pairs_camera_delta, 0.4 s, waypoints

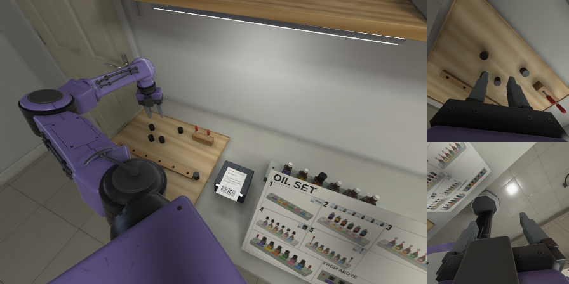R 376 300 133, 0 64 77, 60 61 -51, 94. L -259 -125 822, 0 65 76, 100 -7 5, 42. Base. Head 53 50. Camera 1537, 0 -64 -77

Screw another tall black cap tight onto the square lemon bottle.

R: position x=+0 y=+0 z=+0 rotation rx=-0.1 ry=+0.0 rz=+0.0 | L: position x=-50 y=+21 z=+60 rotation rx=+0.4 ry=-0.2 rz=+0.2 | base forward=+0 left=+0 turn_left=+0.0 | head pan=-0.1 tilt=+0.0
